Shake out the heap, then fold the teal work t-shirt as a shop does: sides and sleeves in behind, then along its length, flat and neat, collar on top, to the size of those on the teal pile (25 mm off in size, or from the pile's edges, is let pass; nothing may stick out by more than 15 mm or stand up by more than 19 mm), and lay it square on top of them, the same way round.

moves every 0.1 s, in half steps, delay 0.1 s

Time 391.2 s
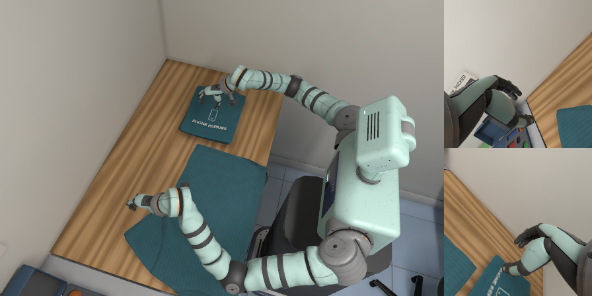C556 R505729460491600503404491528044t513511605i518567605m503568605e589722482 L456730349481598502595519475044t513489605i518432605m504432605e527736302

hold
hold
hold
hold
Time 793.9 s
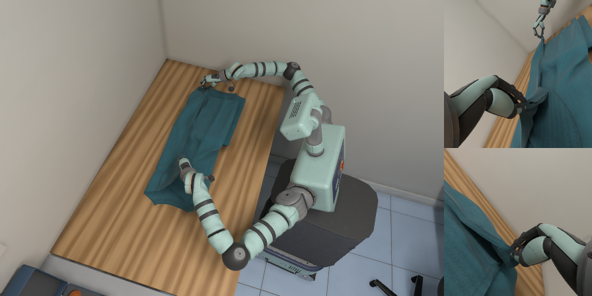C556 R499789540466594505407466510000t514537602i519547605m503546604e608764553 L481785417487595528541531414000t513465603i519454605m503454604e532761321

R516516497e510500502 L530530494500504500500
R511508495498500501500 L518518497
hold
L502498499
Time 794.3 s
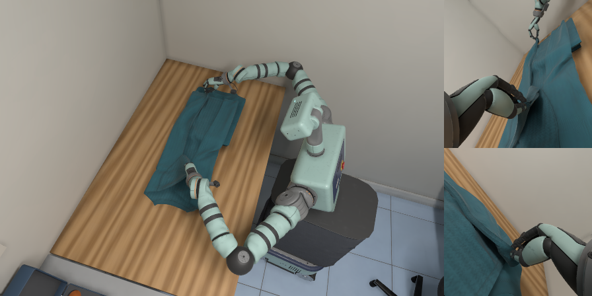C556 R501792539466594504407466511000t514537602i519547605m503546604e610764553 L486791416487595528539531413000t513465603i519454605m503454604e535761319

hold
hold
hold
R501496502
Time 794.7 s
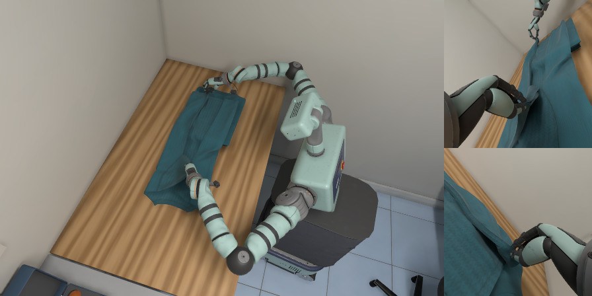C556 R501792539466594504407466511000t514537602i519547605m503546604e610764553 L486791416488595528539531413000t513465603i519454605m503454604e535761319

R498496505
R497496503
hold
hold
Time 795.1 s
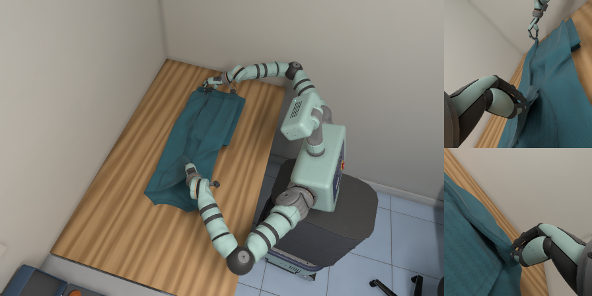C556 R500792540466594504407466511000t514537602i519547605m503546604e610764553 L486791416488595528539531413000t513465603i519454605m503454604e535761319

hold
R508502499500500496500 L510510498500502500500
R512508497499500492500 L515522495
R514508496499500492500 L517526495500504500500
R514508496499500492500 L518526497
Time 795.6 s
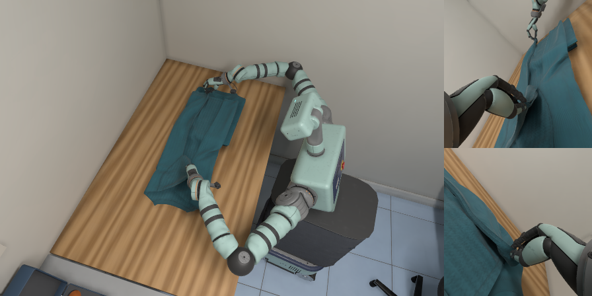C556 R501794539469595503406469511000t514537602i519547605m503546604e610764553 L487794416488595528538531413000t513465603i519454605m503454604e536761318

R513508499500500491500 L518526497500502500500
R513508499500500491500 L517526495500504500500
R512508497499500492500 L514522496
R510508498499500494500 L511518500
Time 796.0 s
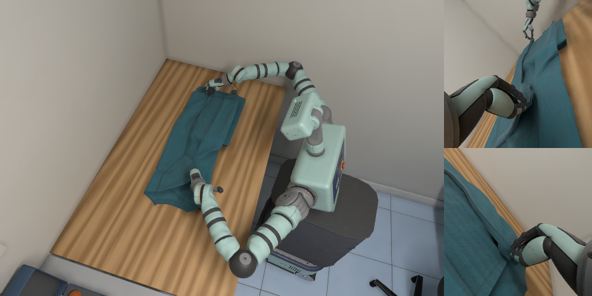C556 R504797539476597503404476511000t514537602i519547605m503546604e610763553 L491801415489595529535531412000t513465603i519454605m503455604e537762317

R508506499499500494500 L511520500
R508506499499500494500 L510520498
R508506499499500494500 L510520498
R508506499499500494500 L508516499
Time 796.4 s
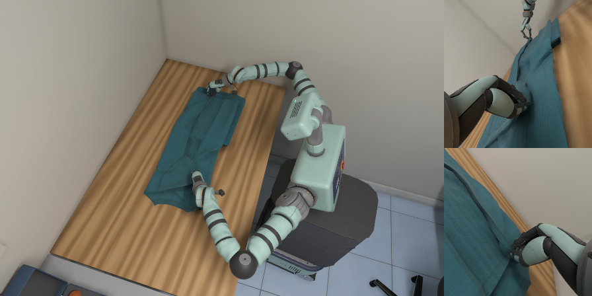C556 R506798539480598503403480511000t514537602i519547605m503546604e610763553 L493806415489595529535531412000t513465603i519454605m503455604e538762316

R506502499 L506508499
hold
hold
hold
hold
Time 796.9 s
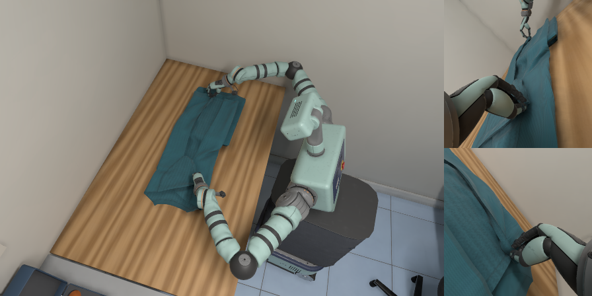C556 R507800539483599502402483511000t514537602i519547605m503546604e609763553 L494808415489595529535531412000t513465603i519454605m503455604e538763316

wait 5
Re494478496
Re495456493
R504496498e494456492
Re493456490
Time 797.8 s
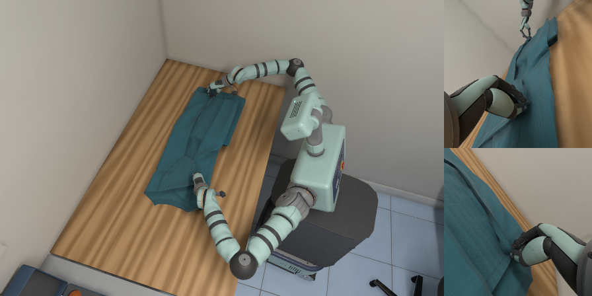C556 R507800539483599502402483511000t514537602i519547605m503546604e610756552 L494808415489595529535531412000t513465603i519454605m503455604e538763316

Re493456488
Re491462489
Re489458485 Le494504502
Re488462483
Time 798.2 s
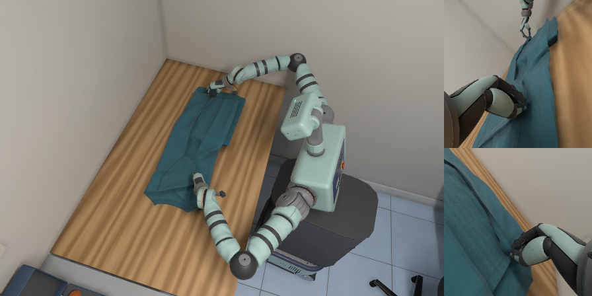C556 R507800539483598502402483511000t514537602i519547605m503546604e609746549 L494809415489595529535531412000t513465603i519454605m503455604e538763316

hold
hold
hold
hold
R506498499 L506498499
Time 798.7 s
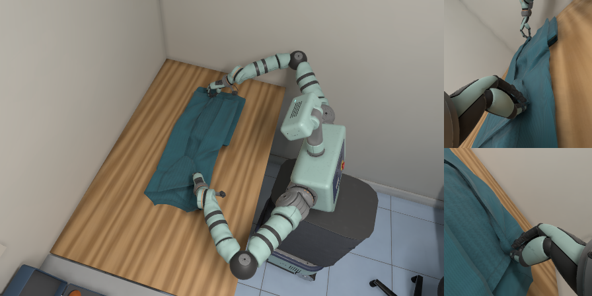C556 R507800539483599502402483511000t514537602i519547605m503546604e609743548 L494808415489595529535531412000t513465603i519454605m503455604e538763316

R510498498 L509500500
R512496497 L511500500
R513496499
R511498500499500498500t501509496i498490496m500498499 L506498498497500499500t501488496i498510496m501503499
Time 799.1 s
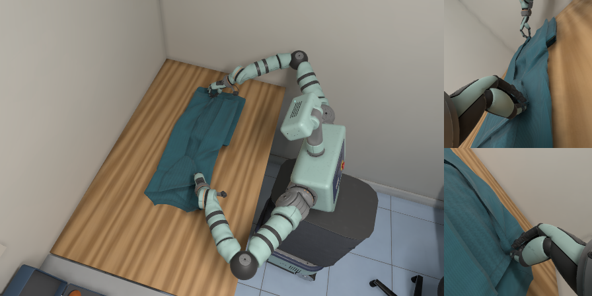C556 R508800538483598502402483511000t514537602i519547605m503546604e610743549 L495809415489595529535531412000t513465603i519454605m503454604e538763316

R506498499498500494500t500499501i498497499m500502501 L506498498493500499500t500499499i498502498m501499500
R506498498499500494500t499492502i499502500m500504501 L506496498492500497500t500506501i499497500m500496501
R506496498499500494500t500490502i499503500m500505501 L505496496492500497500t500507501i499497500
R506496499499500494500t500489502i500505501m500505501 L505496496493500499500t500509502i499494501m500495501
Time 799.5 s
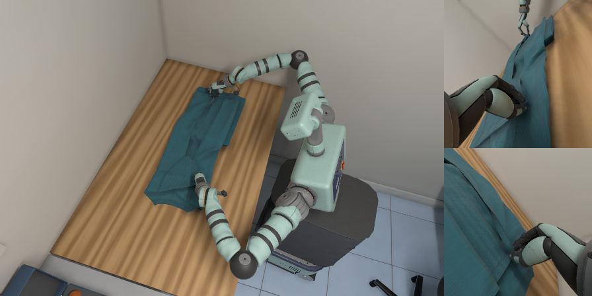C556 R509800538487599502402487511003t513533603i518548605m503548605e610743549 L496809414491597524536526410003t513467604i518452605m504452605e538762316

R506496499499500494500t500495501 L503496497493500499500t500505500i500496500
R506496499499500494500t500496500i500504500m500503500 L503496497492500497500t500505500i500496500m500496500
R506496499499500494500t500499500i500502500 L503498497494500496500t500501500i500499500m500498500
R506496498499500494500t500497500i500504500m500504500 L503498497495500498500t500504500i500496500m500496500
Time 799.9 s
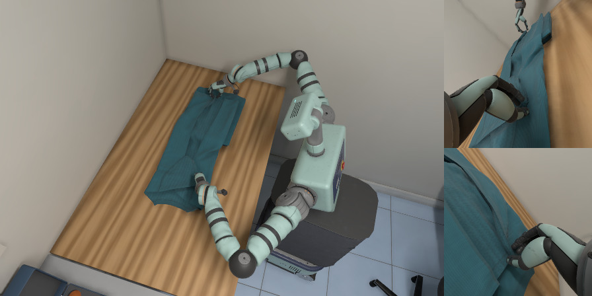C556 R511800538492600501401492511016t513525605i518554606m503553605e609742548 L496809413493598518536520409015t513475604i518447605m504447605e537762317

R506496498499500494500t500498500i500502500m500502500 L502496495493500499500t500502500i500497500
R506496499499500494500t500496500i500504500m500504500 L505496496492500497500t500505500i500495500m500495500
R506496499499500494500t500498500i500501500m500501500 L505496496492500497500t500502500i500498500m500498500
R506496498499500494500t500495500i500504500m500505500 L503496497492500497500t500505500i500496500m500496500
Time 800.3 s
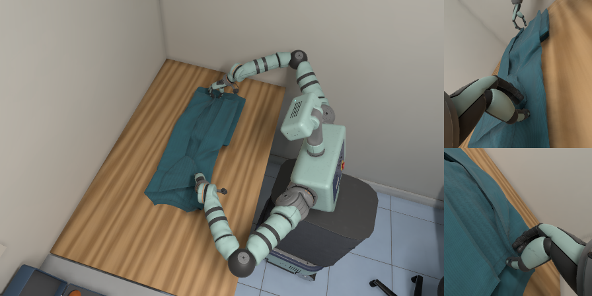C556 R512800538497600500401497511022t513522605i518557606m503557605e608742548 L496809412495599513537514408023t513478604i518443605m504442605e536762318

R506498498499500494500 L503496497493500499500
R504498500 L503498497496500500500i500497500
hold
Ri500501500
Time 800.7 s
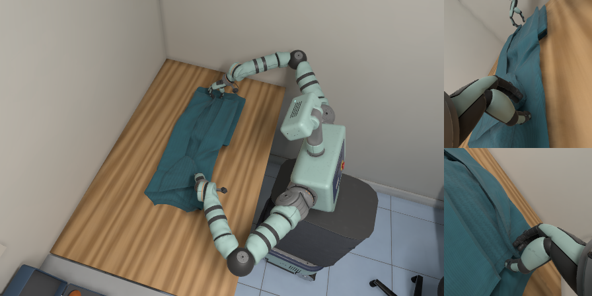C556 R512800538500600500401500511030t513518605i518560606m503561605e608741547 L497809412496599509537510408030t512482604i518439605m504440605e535762318

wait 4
R502498499
hold
hold
hold
R506494498499500498500 L504494498495500498500
R508490499499500494500 L505490496489500496500
R508488499499500494500 L504488494489500494500
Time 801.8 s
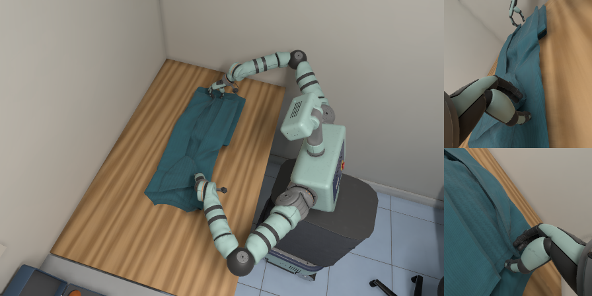C556 R513799538501600500401502511030t513518605i518561606m503561605e608741547 L497809411497600507537507407030t512482604i518439605m504440605e534762319

R508490499499500494500 L504490494487500495500
R510496498499500494500 L504496494489500496500
R510502498500500496500 L504502494492500497500
R512504497500500496500 L505506491492500497500
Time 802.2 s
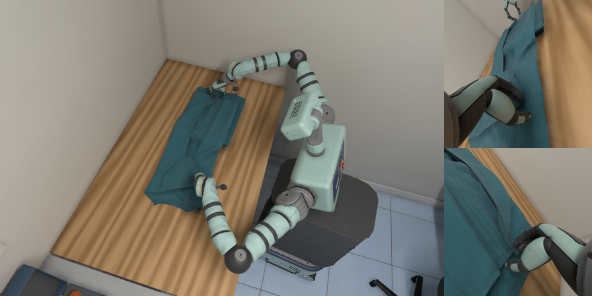C556 R514799538506600500401506511030t513518605i518561606m503561605e607740547 L497808410501600498537498407030t512482604i518439605m504440605e533762321

R513504499498500496500 L505506491490500498500
R513504499498500496500 L504504494490500498500
R511506500500500496500 L504504494492500497500
R508504499 L506502493
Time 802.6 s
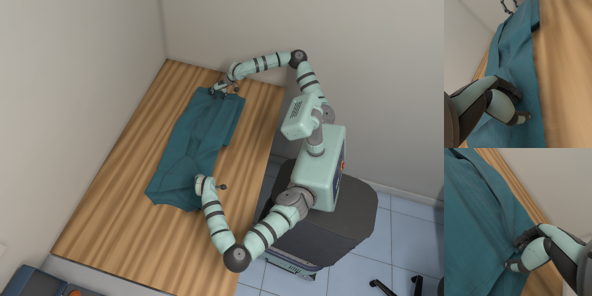C556 R517800537509600499401510511030t513518605i518561606m503561605e608741547 L498810408503600491537491407030t512482604i518439605m504440605e532763322

R508500499 L504500494
R510498498 L504498494
R510496498t500499500 L504496494t500501500m500499500
R506486498 L505488496
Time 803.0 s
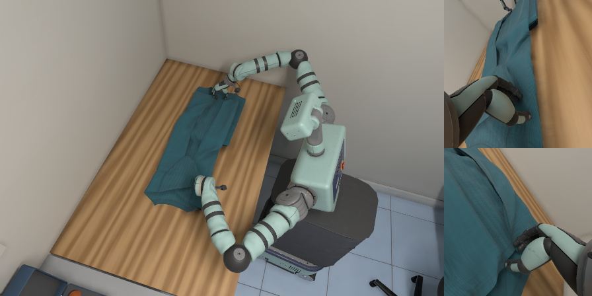C556 R518801537510599499401510511030t513518605i518561606m503561605e609741548 L499810407504599490537490408030t512482604i518439605m504440605e533762321

R502472499i500501500m500501500 L505478496i500499500m500499500
R500466500t500499500 L503472497t500501500m500499500
R500468500t500499500i500502500m500502500 L503470497t500502500i500498500m500499500
R500468500 L503470497i500499500m500499500
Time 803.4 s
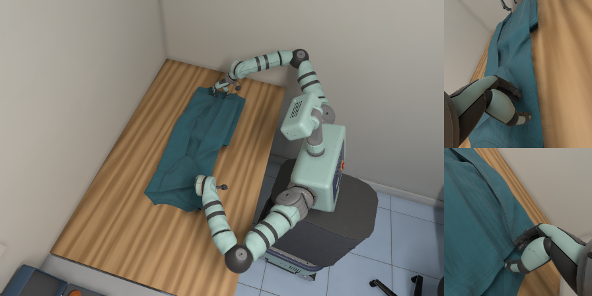C556 R518796537510599499401510511032t512517605i518562606m503562605e610739547 L499806406504599490537490408032t512483604i518438605m504438605e534760321

R500466500t500498500e494486492 L502472495i500499500m500498500
R500466500 L504472494i500499500m500499500
R501470497 L505472496
R502480499 L504482498
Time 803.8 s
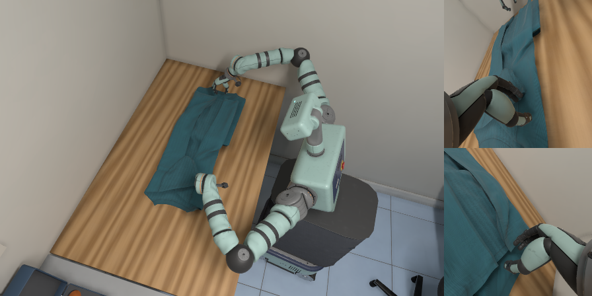C556 R518790537510599499401510511034t512516605i518563606m503563605e610737546 L499801405504599490537490408034t512484604i518437605m503437605e534758320

hold
hold
R502498499
R500496496t500501500i500498500
